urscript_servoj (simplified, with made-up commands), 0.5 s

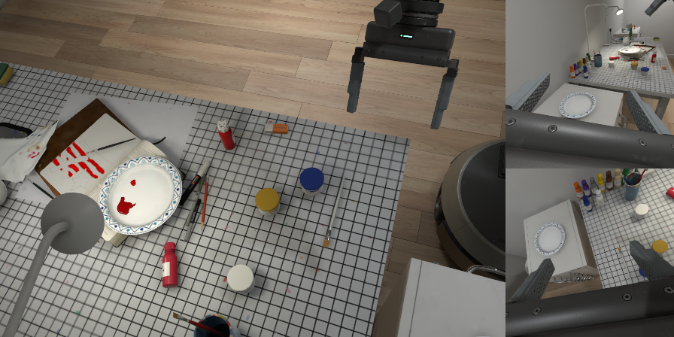R joints 33 115 -37 137 -38 -11 -47, 408 -505 392, 68 1 -74, -9 -99 -11, 110. L joints 20 28 -22 127 -46 -13 -144, 471 42 329, 41 -90 -10, -87 -36 -33, 110. Torso joints 796. Camera 798 -505 919, -41 -28 -87, -32 93 -15
right: servoj([0.5691, 2.0061, -0.6446, 2.3905, -0.6643, -0.1998, -0.8265])
right: rq_move(0)
left: servoj([0.3452, 0.4917, -0.3924, 2.2188, -0.8076, -0.2341, -2.5122])
left: rq_move(0)
set_torso([0.796])

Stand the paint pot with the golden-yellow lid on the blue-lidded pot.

right: servoj([0.5482, 1.8796, -0.9155, 2.1955, -0.5491, -0.4437, -0.8870])
